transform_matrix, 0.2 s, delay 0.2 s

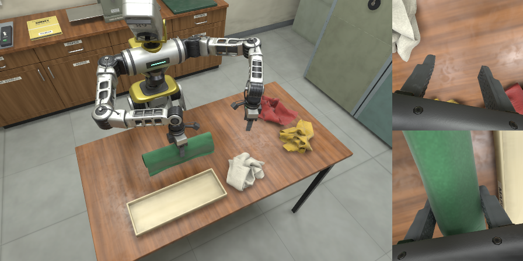R 483 -52 927, 9 0 -100, 100 0 9, 54. L 497 298 963, 0 0 -100, -91 42 0, 60. Base. Camera 1116 -266 1845, -59 28 -76, 42 91 1
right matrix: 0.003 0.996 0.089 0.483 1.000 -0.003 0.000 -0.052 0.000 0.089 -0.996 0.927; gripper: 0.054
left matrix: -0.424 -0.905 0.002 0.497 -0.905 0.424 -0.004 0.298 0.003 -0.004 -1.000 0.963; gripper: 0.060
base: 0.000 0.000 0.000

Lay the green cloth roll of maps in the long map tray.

right matrix: 0.003 0.996 0.087 0.484 1.000 -0.003 0.000 -0.052 0.000 0.087 -0.996 0.927; gripper: 0.049
left matrix: -0.424 -0.906 0.000 0.498 -0.906 0.424 -0.004 0.298 0.003 -0.002 -1.000 0.962
base: 0.001 0.000 0.000
